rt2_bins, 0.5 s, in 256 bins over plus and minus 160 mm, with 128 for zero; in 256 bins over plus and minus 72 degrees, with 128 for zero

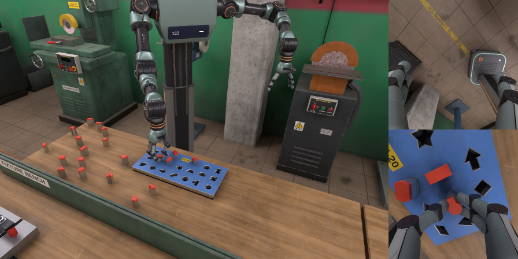R 591 -288 47, 3 -1 -100, 40 -92 2, 10, tips 0 -14 145, 12 13 147, -12 14 146. L 369 466 189, 0 0 -100, 0 -100 0, 126, tips 0 75 145, 12 -74 147, -12 -74 147. Base. Camera 1458 -427 730, -80 28 -53, 32 95 0

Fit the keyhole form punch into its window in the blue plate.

0 129 128 128 128 128 128 223 128 118 131 128 138 130 128 136 130 128 128 128 128 128 128 0 128 128 128 128 128 128 128 128 128 128 128 128
